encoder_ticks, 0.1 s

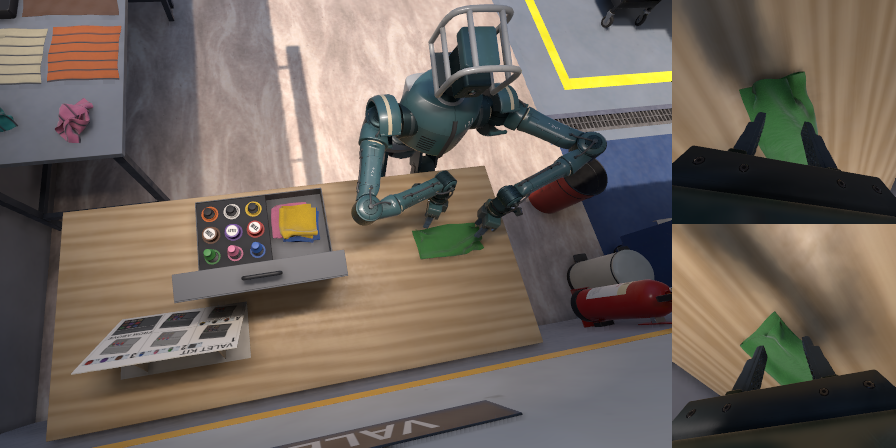R joints 85 22 -94 128 65 -95 45, 347 -44 81, 32 -5 -95, -82 48 -30, 50. L joints 107 46 -116 123 80 -63 -40, 417 146 86, 23 -11 -97, 85 -46 25, 50. Torso joints 364. Base. Camera 678 -597 1287, -29 16 -94, 20 98 10
3016,2302,974,3503,2791,962,2556,50,3266,2566,727,3446,2963,1331,1596,50,364,0,0,2048

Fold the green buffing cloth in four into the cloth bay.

3001,2282,995,3480,2803,944,2647,50,3258,2543,742,3376,3038,1330,1438,50,364,0,0,2048
